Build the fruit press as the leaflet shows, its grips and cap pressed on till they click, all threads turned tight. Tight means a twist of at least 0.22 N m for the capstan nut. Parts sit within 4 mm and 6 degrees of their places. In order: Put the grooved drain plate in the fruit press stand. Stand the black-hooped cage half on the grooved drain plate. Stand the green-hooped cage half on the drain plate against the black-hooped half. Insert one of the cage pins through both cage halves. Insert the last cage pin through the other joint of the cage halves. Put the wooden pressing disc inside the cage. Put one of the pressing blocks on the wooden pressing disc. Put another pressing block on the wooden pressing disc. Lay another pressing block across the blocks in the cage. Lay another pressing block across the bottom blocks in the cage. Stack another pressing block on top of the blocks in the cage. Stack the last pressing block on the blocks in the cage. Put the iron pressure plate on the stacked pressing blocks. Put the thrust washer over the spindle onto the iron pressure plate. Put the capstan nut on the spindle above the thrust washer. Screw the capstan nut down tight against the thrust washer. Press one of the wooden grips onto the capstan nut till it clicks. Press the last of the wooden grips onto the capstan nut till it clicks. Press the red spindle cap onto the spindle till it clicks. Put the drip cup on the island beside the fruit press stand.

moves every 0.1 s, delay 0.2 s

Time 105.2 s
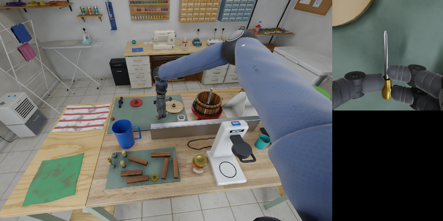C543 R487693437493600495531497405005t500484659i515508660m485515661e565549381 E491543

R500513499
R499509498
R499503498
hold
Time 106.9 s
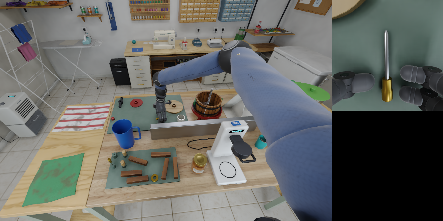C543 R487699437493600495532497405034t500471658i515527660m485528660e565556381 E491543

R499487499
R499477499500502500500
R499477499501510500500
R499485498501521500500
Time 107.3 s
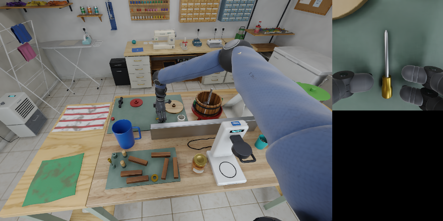C543 R487694437493600495530497405035t500471658i515527660m485528660e566553381 E491543

R499492498500530500500
R499497499500535500500
R498499498500537499500e504516500
R498499498500538499500
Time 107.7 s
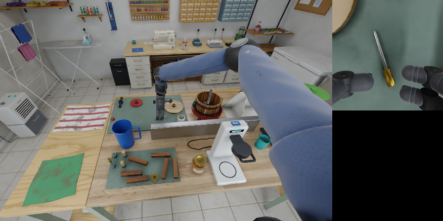C543 R487691437492600498492498400035t500471658i515527660m485528660e572555381 E491543

R498498498500538499500
R498499498500538499500
R498499498500538499500e497515500
R498499498500538500500
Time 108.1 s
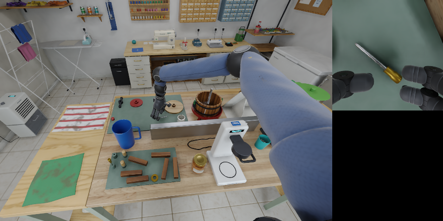C543 R486691437494600502440498420035t500471658i515527660m485528660e574561380 E491543

R498499498500537500500
R499498499499538499500
R498499499499538499500e491513500
R497499498499537500500
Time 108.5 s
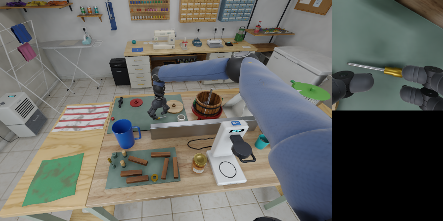C543 R486691437497600503406498465035t500471658i515527660m485528660e574567380 E491543

R498498499499538500500
R499499499499538500500
R498499498499538500500e492507500
R499499498499538500500e491498501
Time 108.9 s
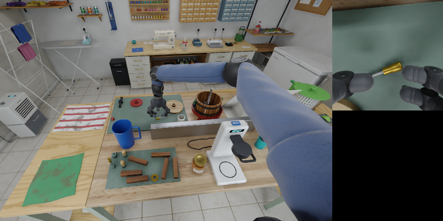C543 R486691437499600502404499527035t500471658i515527660m485528660e573572379 E491543

R499498499500538500500e492499501
R499498499500537500500e493497501
R499499499499535501500e494499501
R499498499499531501500
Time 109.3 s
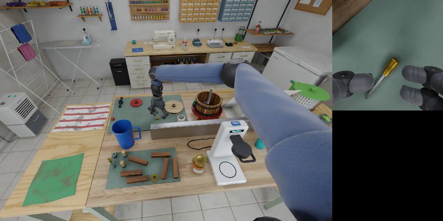C543 R486691437501600501432500573035t500471658i515527660m485528660e571570380 E491543

R499498498499524501500
R499499499500517501500e498501500
R499499499500509500500
hold
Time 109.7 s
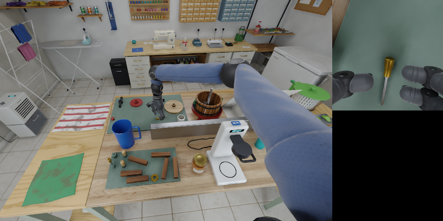C543 R486691437500600500459500591035t500471658i515527660m485528660e571571379 E491543

hold
R500498499
R500498499
hold
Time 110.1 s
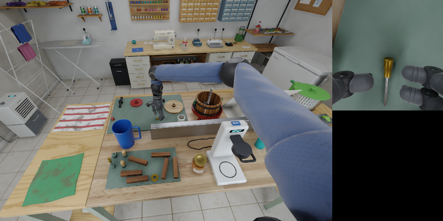C543 R486691437500600500460500592035t500471658i515527660m485528660e570571380 E491543

R499503499
R500511498
R500515498
R500513498
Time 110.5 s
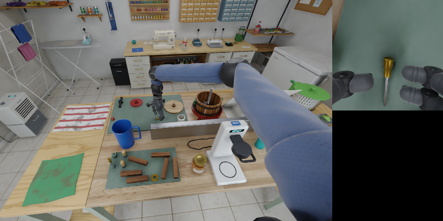C543 R486693437500600500460500591035t500471658i515527660m485528660e570572380 E491543

R500511498
R500509498
R499506499
hold
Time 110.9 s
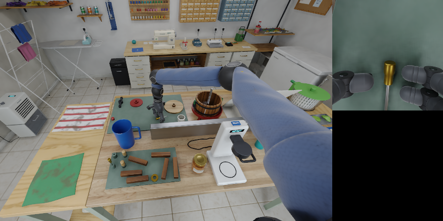C543 R486699436500600499460501591035t500471658i515527660m485528660e569576379 E491543

hold
R499499498
hold
Rt500506500i500495500m500495500
hold
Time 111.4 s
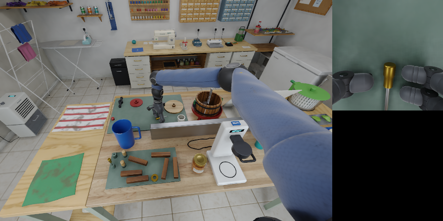C543 R486700436500600500460500591035t500471658i515527660m485528660e569576379 E491543

Rt500505500i500495500m500495500
Rt500503500i500495500m500495500
Ri500495500m500495500
Rt500502500i500495500m500495500
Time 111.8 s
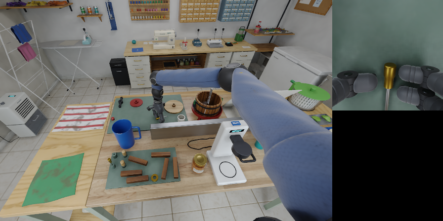C543 R486700436500600500460500591024t500476658i515522660m485523660e569576379 E491543

Rt500503500i500495500m500495500
Rt500504500i500495500m500495500
Rt500504500i500495500m500495500
Rt500504500i500495500m500495500
